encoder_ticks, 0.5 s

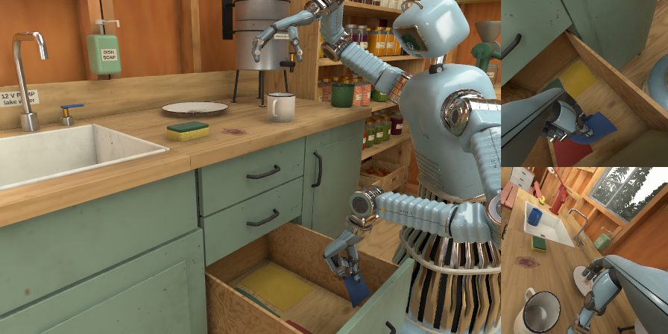R joints 130 75 -56 107 82 -98 60, 589 -137 1073, 0 0 -100, 100 0 0, 108, tips 16 23 126, 25 155 127, 7 155 127, -11 156 122, -28 156 103. L joints 25 67 -29 123 55 -71 5, 414 230 515, -40 39 -83, -59 58 56, 0, tips 19 -76 127, 18 -100 127, 7 -65 81, -10 -64 60, -21 -62 53. Torso joints 147. Camera 708 1047 1113, -2 -95 -32, -100 3 0
3524,2906,1414,3267,2985,934,2728,108,16,23,126,25,155,127,7,155,127,-11,156,122,-28,156,103,2332,2806,1719,3450,2676,1245,2102,0,19,-76,127,18,-100,127,7,-65,81,-10,-64,60,-21,-62,53,147

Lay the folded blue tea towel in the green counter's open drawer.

3524,2907,1414,3267,2986,934,2728,108,16,23,126,25,155,127,7,155,127,-11,156,122,-28,156,103,2322,2743,1664,3360,2606,1296,2063,0,17,-80,126,17,-99,127,8,-63,76,-9,-64,60,-21,-62,52,147
